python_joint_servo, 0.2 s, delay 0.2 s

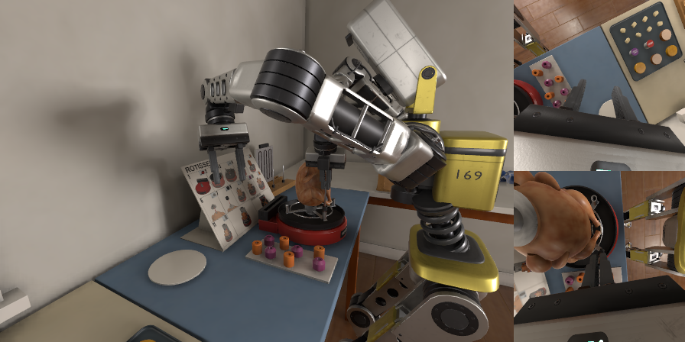R joints 138 -8 -111 109 -46 71 -4, 260 30 199, 3 -26 -97, -99 -12 0, 4. L joints 132 49 -123 90 -66 115 -5, 394 344 289, -32 25 -91, 62 78 0, 48. Torso joints 381. Base. Camera 63 768 435, 51 -83 -24, -86 -51 -3
right.servo_j([2.416, -0.135, -1.942, 1.899, -0.798, 1.246, -0.069])
right.gripper.move(0.004)
left.servo_j([2.304, 0.858, -2.142, 1.577, -1.152, 2.010, -0.089])
left.gripper.move(0.048)
torso.move(0.381)
base.move(0.000, 0.000, 0.000)

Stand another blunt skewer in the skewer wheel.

right.servo_j([2.411, -0.139, -1.948, 1.905, -0.806, 1.234, -0.063])
right.gripper.move(0.000)
